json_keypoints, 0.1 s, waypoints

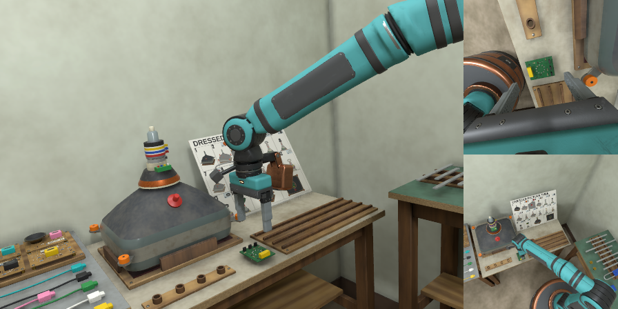R 511 292 95, -1 0 -100, 99 15 -1, 90. Camera -206 680 433, 88 -43 -20, -45 -89 -10
{"arm": {"points": [512.1, 292.1, 214.8, 456.8, 283.3, 95.1, 566.0, 300.1, 94.5]}}

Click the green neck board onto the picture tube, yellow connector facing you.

{"arm": {"points": [510.7, 291.1, 177.3, 456.2, 283.2, 57.3, 565.4, 299.0, 57.3]}}
